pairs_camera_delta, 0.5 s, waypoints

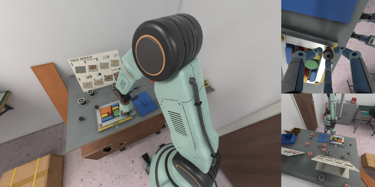R -94 141 690, 1 62 79, 17 77 -61, 35, tips 0 -26 147, 23 13 147, -22 13 146. Base. Head -25 52. Camera 1521, 0 -62 -79

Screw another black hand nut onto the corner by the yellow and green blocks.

position x=+0 y=+0 z=+0 rotation rx=-0.2 ry=-16.5 rz=-21.2 index index_x=+0 index_y=+0 index_z=+0 middle middle_x=+0 middle_y=+0 middle_z=+0 | base forward=+0 left=+0 turn_left=+0.0 | head pan=+0.0 tilt=-0.1
